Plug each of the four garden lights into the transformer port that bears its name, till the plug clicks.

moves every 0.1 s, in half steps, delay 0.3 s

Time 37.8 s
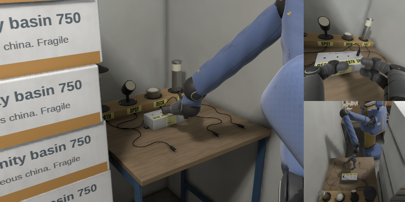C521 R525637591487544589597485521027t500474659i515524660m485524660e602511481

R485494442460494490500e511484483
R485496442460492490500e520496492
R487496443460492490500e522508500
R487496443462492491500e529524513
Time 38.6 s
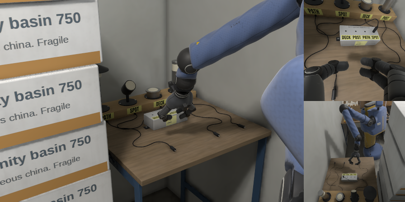C521 R520638566489585552591488540027t500474659i515524660m485524660e610505474

R488522453462492491500
R490528459464492490500
R493530467466494491500
R493530471470494493500
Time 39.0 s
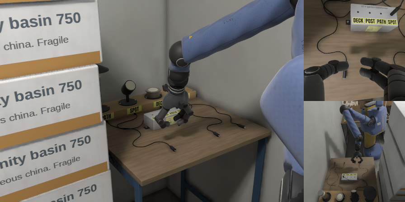C521 R517641556493595529588492547027t500474659i515524660m485524660e606505476

R495532475476496494500
R496530478482496495500
R498524483490498497500
R499518488496498500500
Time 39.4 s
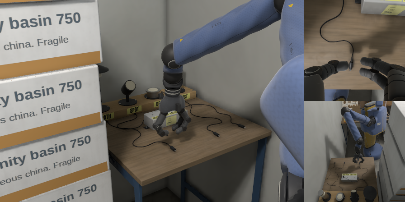C521 R516649548498600505585499552027t500474659i515524660m485524660e596509482

R500508491
R501500494500500500500
hold
hold
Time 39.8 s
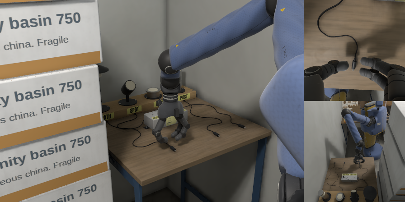C521 R515654546499600500584501554027t500474659i515524660m485524660e594512484

R501498498
hold
hold
hold
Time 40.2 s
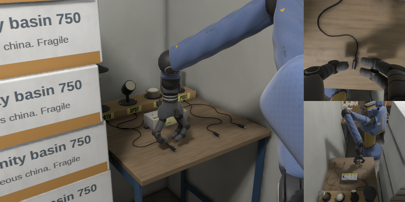C521 R515654545500600500585500553027t500474659i515524660m485524660e593512484

R501508498
R500520500
R500532500500502500500
R500534500
R501528498
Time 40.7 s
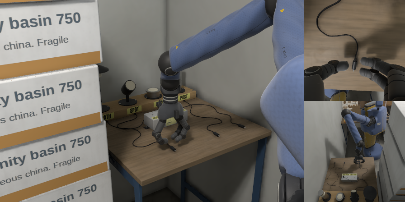C521 R515656545500600500585500553027t500474659i515524660m485524660e593512484

R501516498
R501506498
R501502498
hold
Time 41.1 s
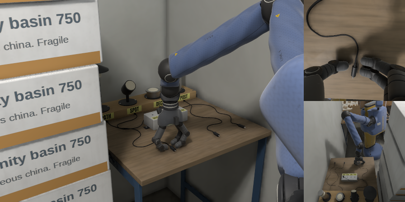C521 R515663546500600500585500553027t500474659i515524660m485524660e592517487

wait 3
Ri500500501
hold
hold
Rt500504500i500495500m500495500
hold
Rt500504500
R502502496t500503501i500496501m500496501
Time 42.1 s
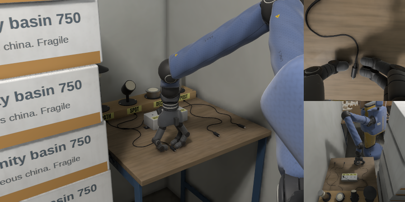C521 R515663546500600500585500553025t500475658i515523660m485523660e592517488

Ri500496501m500496501
Rt500503500i500496500m500496500
Rt500504500i500495500m500495500
Rt500504500i500495500m500495500
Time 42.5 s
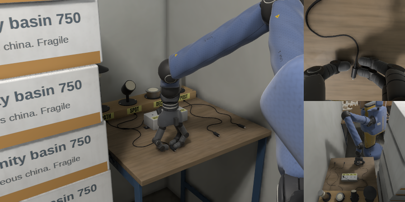C521 R515663546499600500585500553016t500479659i515518660m485518660e592517488

Rt500503500
Rt500499500i500496500m500501500
Ri500496500
Ri500496500
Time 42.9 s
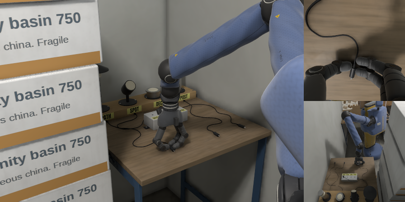C521 R515663546499600500585500553008t500483658i515513660m485514660e592517488

Ri500496501m500501501
Rt500499501i500496501
Ri500496501
Ri500496501
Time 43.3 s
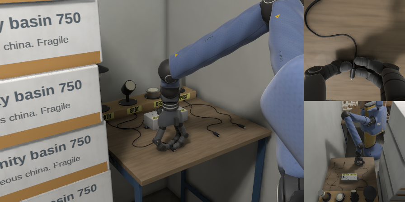C521 R515663546500600500585500553007t500482658i515509659m485514659e592517488

Rt500501500i500501500
Rt500505499i500498499m500497499
Rt500510496i500495497m500493497
Rt500512495i500492496m500491496
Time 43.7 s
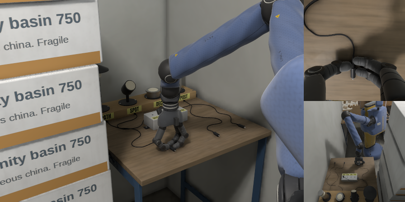C521 R515663546499600500585500553006t500482658i515505660m485514660e592517488

Rt500510495i500492496m500491496
Rt500509495m500490496
Rt500509495i500493496
hold
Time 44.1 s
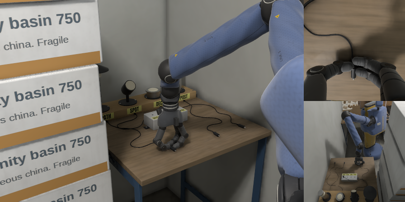C521 R515663546500600500585500553001t500486657i515504659m485514659e592517488

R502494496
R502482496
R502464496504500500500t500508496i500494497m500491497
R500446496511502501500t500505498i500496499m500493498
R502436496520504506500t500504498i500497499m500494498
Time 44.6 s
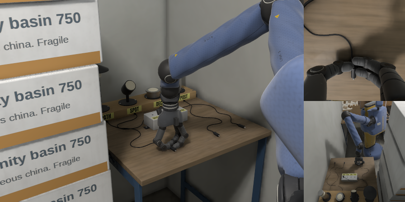C521 R515663546500600500585500553000t500486657i515504659m485514660e592516487

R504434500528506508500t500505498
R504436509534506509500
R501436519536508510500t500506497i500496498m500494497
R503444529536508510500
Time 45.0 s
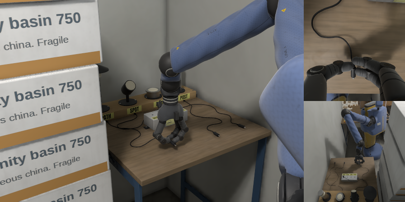C521 R515652546497599510586497551000t500486658i515503659m485513660e599509481

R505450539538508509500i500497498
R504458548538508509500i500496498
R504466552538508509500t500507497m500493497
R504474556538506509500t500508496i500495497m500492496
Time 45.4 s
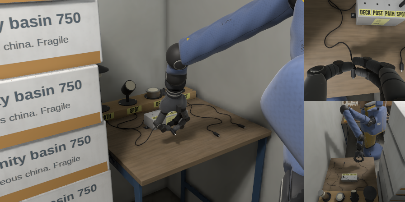C521 R515641551492595532589492545000t500486658i515503659m485513661e605504475

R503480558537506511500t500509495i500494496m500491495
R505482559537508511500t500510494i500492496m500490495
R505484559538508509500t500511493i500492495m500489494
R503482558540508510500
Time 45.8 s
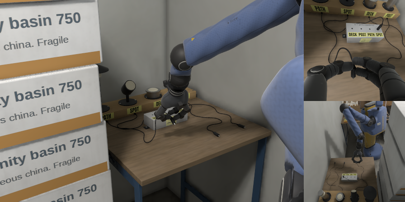C521 R516633565489580559592486536000t500486658i515503659m485513661e608503473

R502482560540506510500
R504484561538506509500
R504488561537508511500
R503492563539508512500m500489495
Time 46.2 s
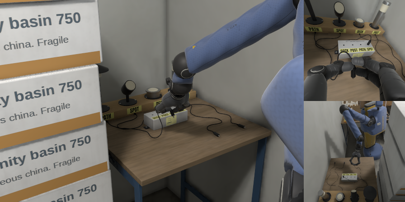C521 R517630578488561579595485527000t500486658i515503659m485513660e606507477

R502496564540508510500
R502506564538508509500
R500512561538506509500
R500518556536506510500
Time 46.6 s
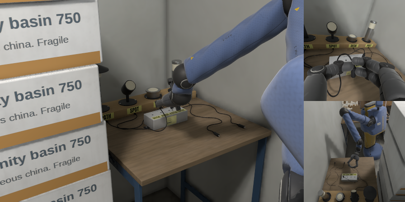C521 R517627592489537592597486517000t500486658i515503659m485513660e602515485

R500520547532506508500
R501524541526504507500
R498526538520502506500
R499522531514502503500
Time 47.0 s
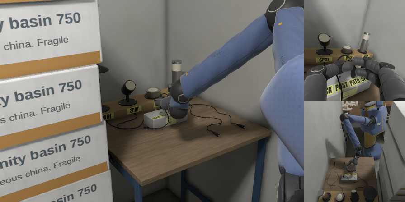C521 R517629605493512599599489509000t500486658i515503659m485513660e596528494

R500516522
R501508512t500510494i500493496m500490495
R501500503t500507497i500496498m500493497
R500496500t500505497i500497498m500494497
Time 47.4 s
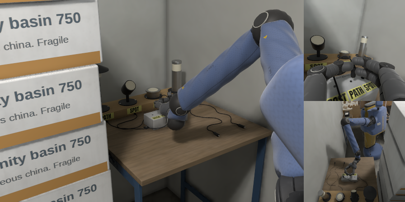C521 R517634613495500600599490505000t500486658i515503659m485513660e589536499

hold
R501498498m500494497
Rt500506497
hold
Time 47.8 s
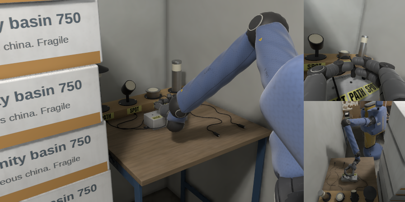C521 R517635615495499600599490505000t500486659i515503660m485513661e587536499

hold
R501500494499500506500
R502504492496500512500
R503506495495500513500
R502504496496500512500
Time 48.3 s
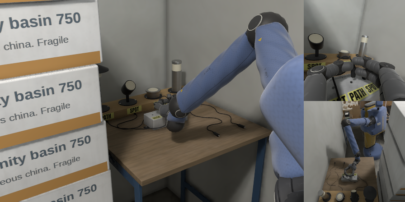C521 R517636615495500600599491505000t500486659i515503660m485513661e588536499

R503506499496500507500
R502506501
R501504503
R501504503
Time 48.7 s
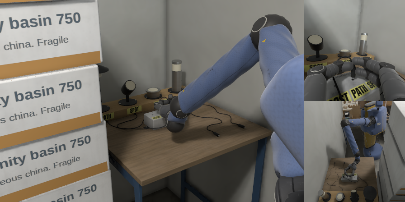C521 R517638614495502600600500505000t500486659i515503660m485513661e591538500

R501504498i500496498m500493497
R502504496t500508496i500495497m500492496
R501504498i500494497
Rt500510494i500493496m500491495
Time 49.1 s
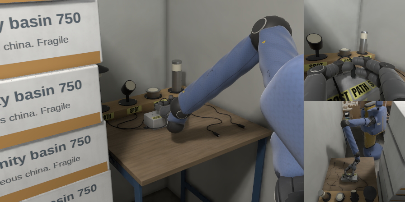C521 R517639615495503600600500505000t500486659i515503660m485513661e591539500

Rt500511494m500490495
Rt500512493i500492495m500489494
R502502496t500514492i500490494m500487494
R502504496t500520487i500485490m500482490
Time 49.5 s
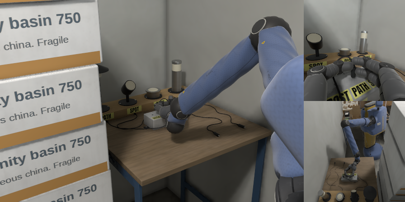C521 R517640615495503600600500505000t500486659i515503660m485513660e590539501

R502506496t500520486m500481489
R502510496t500520486i500485489
R502514496
R502518496t500520486
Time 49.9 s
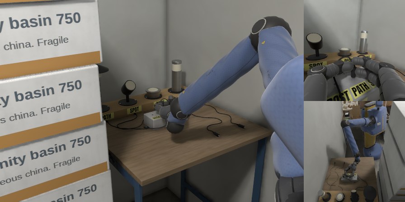C521 R517640615495503600600500505000t500487659i515502660m485513660e590539501

R502520496
R502520496
R502524496
R502526496
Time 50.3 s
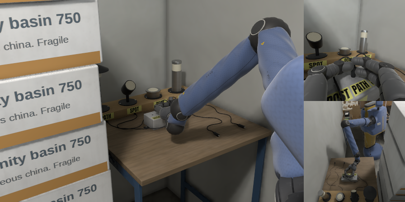C521 R517641615495503600600500505000t500487659i515502659m485513660e590540501

R502528496
hold
hold
hold
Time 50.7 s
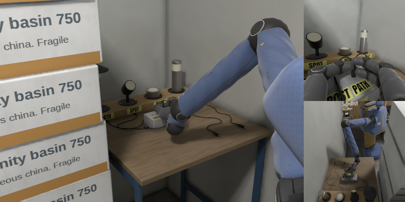C521 R517641615495502600600501505000t500487659i515502659m485513660e589541502

R505514496
R504502497
R502496496
R500494496
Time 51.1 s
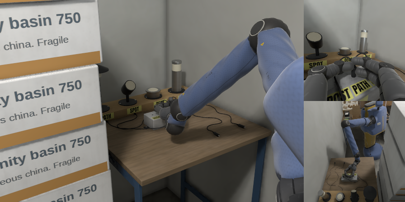C521 R517641615495503600600501505000t500487659i515502659m485513660e589541501

hold
R500494496
hold
hold
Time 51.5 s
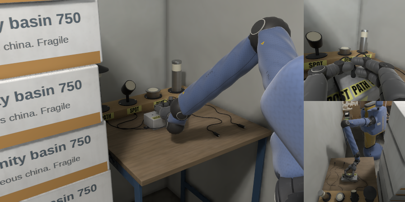C521 R517641615495504600600500505000t500487659i515502659m485513660e590540501

Rt500517488i500488491m500483491
Rt500506495i500501497m500494496
Rt500492499i500517500m500507499
Rt500487501i500521501m500511500
R502494496t500486501i500520501m500512500
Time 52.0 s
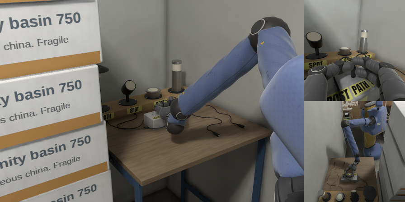C521 R517641615495503600600500505000t500487659i515502659m485513660e590539501

Rt500489501i500510501m500508501
Rt500493500m500503500
hold
Rm500499500
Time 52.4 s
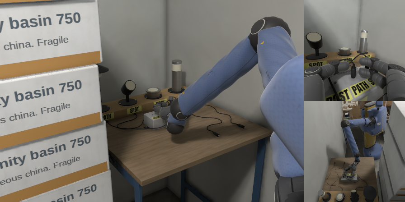C521 R517641615495503600600500505028t500473659i515524660m485524660e590539501

Rt500500501
Rt500501500
Rt500502500
Rt500502500
Rt500502500
R500494491t500502500
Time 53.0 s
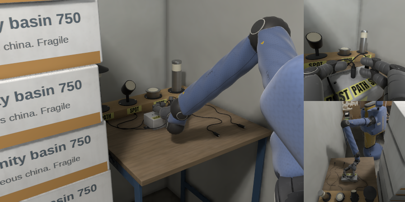C521 R517641615495503600600500505030t500471659i515524660m485524660e590539501

R502492479t500502500
R504486462
R508480446498500499500
R513478441488498496500
R520480445477494492500
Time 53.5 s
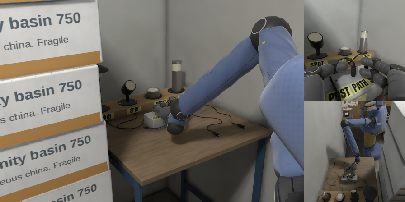C521 R517640612495503600600500505028t500474659i515524660m485524660e591539500

R528480451469492490500e528426456
R534484457465492489500e524420450
R537488463464492488500e526424446
R542492468461490488500e529430445
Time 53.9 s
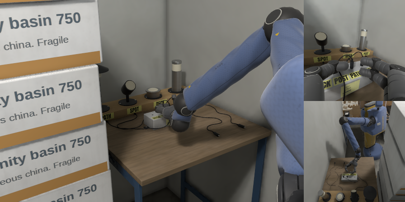C521 R521637600491517598599497510027t500474659i515524660m485524660e600527493

R547494471461490488500
R550492474461490488500
R548494478464492488500
R548494482464492488500
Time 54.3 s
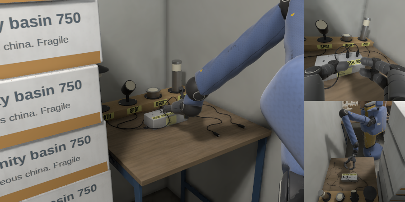C521 R529636593487543589598492519027t500474659i515524660m485524660e606511481

R548496482461490488500
R549496480461490488500e528486476
R549494480463490489500e546510490
R547498480463492489500e540518501
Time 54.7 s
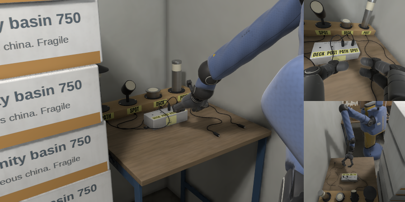C521 R539637589486566574595490528027t500474659i515524660m485524660e612503471

R548502482464492488500
R546506481464490488500
R542510481462490487500
R542514481462490487500
